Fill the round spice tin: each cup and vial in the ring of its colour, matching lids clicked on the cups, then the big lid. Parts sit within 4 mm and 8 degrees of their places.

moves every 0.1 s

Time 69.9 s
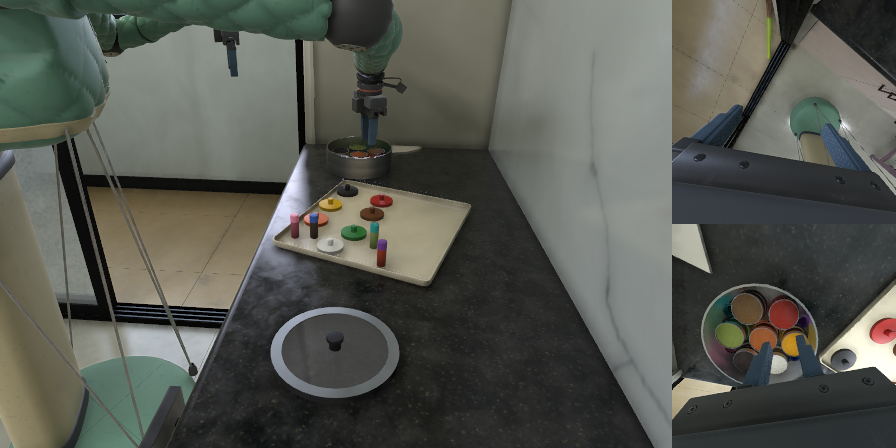C529 R524604560501600500535500406034e506511442 L426568619500600500524500403110e314549666

R475495445500519501500
R476496446500519501500
R475497445499520500500
R475498445499520500500e498498454
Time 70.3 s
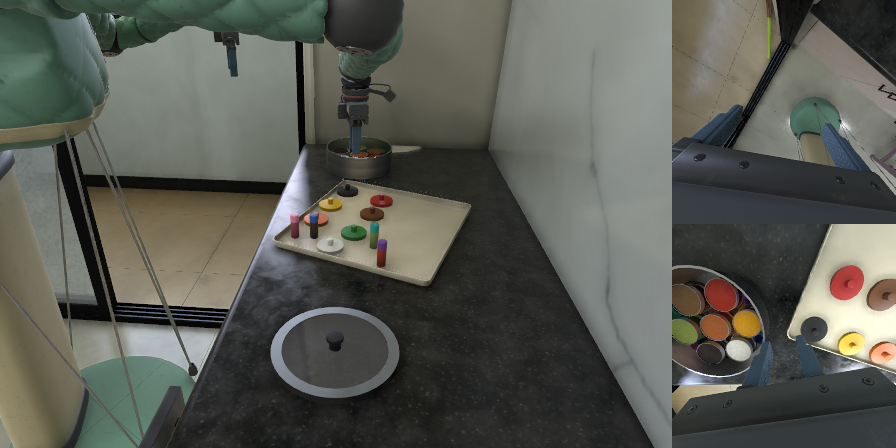C529 R513602538501600500507500400034e507509420 L426569620500600500524500403110e314549666

R475498444500520501500e496498452
R476499446500519501500e494500453
R476500446500519501500e492501454
R475501445500519500500
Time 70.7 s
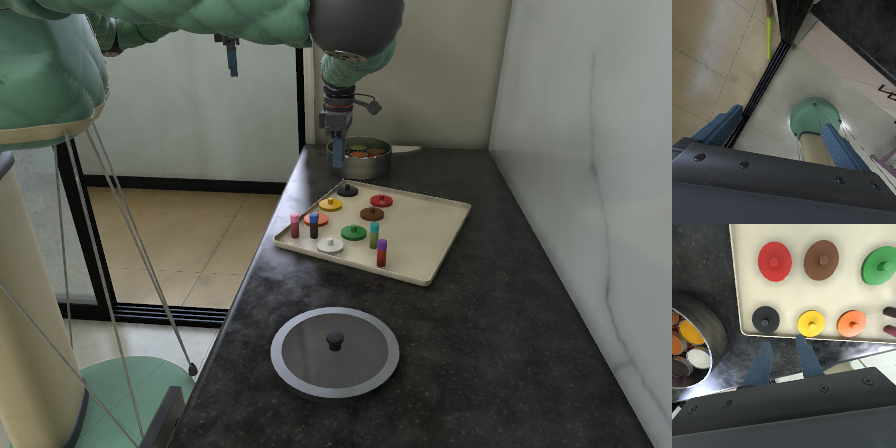C529 R503602516500600500479501402034e504507398 L426569619500600500524500403110e314549666

R476500446500519500500
R475501445499520501500
R475502447499519501500
R475503445500519500500
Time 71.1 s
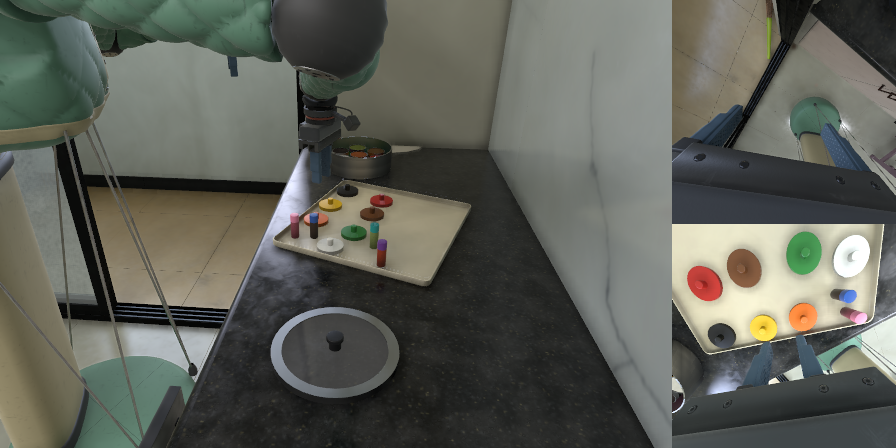C529 R492603494500600500453500412034e497508376 L426568619500600500524500403110e314549666

R476504446500518500500e478502452
R476506446500517500500
R479507452500513500500
R483509462500508501500
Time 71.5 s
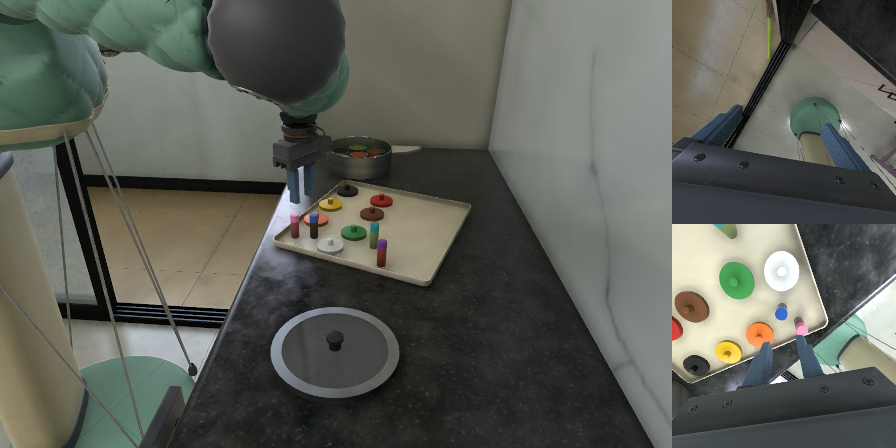C529 R483606473501600501435501424034e486510356 L426568619500600500524500403110e314549666

R489509476
R494509488499501500500
R498506496
hold
